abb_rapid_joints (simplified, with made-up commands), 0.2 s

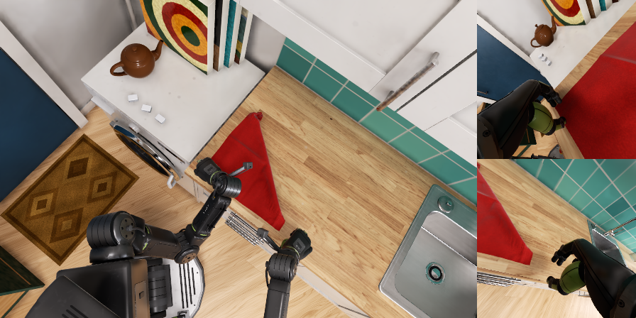R joints 93 1 -92 71 -113 62 -133, 559 132 1030, 0 -1 -100, 87 50 0, 31, tips 15 24 124, 23 70 126, 6 70 125, -10 40 66, -22 39 60. L joints 28 -12 30 117 -75 -114 51, 325 422 938, -3 2 -100, 52 -86 -3, 29, tips 15 -25 124, 24 -69 126, 6 -69 125, -10 -40 66, -21 -39 59. Torso joints 456. Camera 279 129 2083, 14 28 -95, 98 -14 10
T_ROB_R: MoveAbsJ [92.8,0.7,-91.7,71.4,-113.3,62.5,-132.7], v10, fine, tool0;
T_ROB_R: g_MoveTo 31.0;
T_ROB_R: Set_thumb [14.8,23.9,124.0];
T_ROB_R: Set_index [23.3,69.9,125.6];
T_ROB_R: Set_middle [6.3,69.8,125.2];
T_ROB_R: Set_ring [-9.8,40.4,66.2];
T_ROB_R: Set_little [-21.5,39.1,59.8];
T_ROB_L: MoveAbsJ [28.4,-12.2,30.3,116.6,-74.6,-114.1,50.8], v10, fine, tool0;
T_ROB_L: g_MoveTo 29.0;
T_ROB_L: Set_thumb [15.0,-24.9,124.4];
T_ROB_L: Set_index [24.0,-68.6,125.6];
T_ROB_L: Set_middle [6.2,-69.2,125.1];
T_ROB_L: Set_ring [-9.8,-40.0,65.9];
T_ROB_L: Set_little [-21.4,-38.7,59.3];
Set_torso [456.2];

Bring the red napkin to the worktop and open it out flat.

T_ROB_R: MoveAbsJ [92.8,0.7,-91.7,71.3,-113.3,62.4,-132.7], v10, fine, tool0;
T_ROB_R: g_MoveTo 31.6;
T_ROB_R: Set_thumb [14.7,23.7,124.0];
T_ROB_R: Set_index [23.4,70.5,125.4];
T_ROB_R: Set_middle [6.3,70.4,125.8];
T_ROB_R: Set_ring [-9.8,40.4,66.3];
T_ROB_R: Set_little [-20.6,39.2,60.1];
T_ROB_L: MoveAbsJ [26.0,-11.1,29.3,116.1,-71.6,-114.6,53.1], v80, fine, tool0;
T_ROB_L: g_MoveTo 29.1;
T_ROB_L: Set_thumb [14.9,-25.5,124.3];
T_ROB_L: Set_index [24.0,-68.7,125.6];
T_ROB_L: Set_middle [6.2,-69.3,125.1];
T_ROB_L: Set_ring [-9.8,-40.3,65.5];
T_ROB_L: Set_little [-21.0,-38.9,59.1];
